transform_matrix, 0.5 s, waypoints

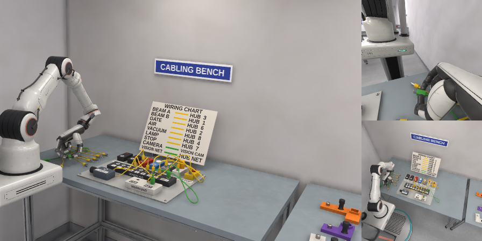R 443 135 35, -32 -40 -86, -79 61 1, 2, tips 25 49 155, 26 81 157, 9 64 90, -15 61 80, -31 59 73. Base. Camera -794 -1199 671, 85 47 -22, 50 -87 6
matrix: -0.525 -0.789 -0.319 0.443 -0.682 0.615 -0.397 0.135 0.509 0.009 -0.861 0.035; gripper: 0.002; thumb: 0.025 0.049 0.155; index: 0.026 0.081 0.157; middle: 0.009 0.064 0.090; ring: -0.015 0.061 0.080; little: -0.031 0.059 0.073
base: 0.000 0.000 0.000

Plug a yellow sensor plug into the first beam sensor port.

matrix: -0.298 -0.936 -0.189 0.460 -0.803 0.353 -0.481 0.111 0.517 0.009 -0.856 0.015; gripper: 0.000; thumb: 0.025 0.054 0.153; index: 0.027 0.076 0.154; middle: 0.009 0.064 0.089; little: -0.031 0.059 0.072
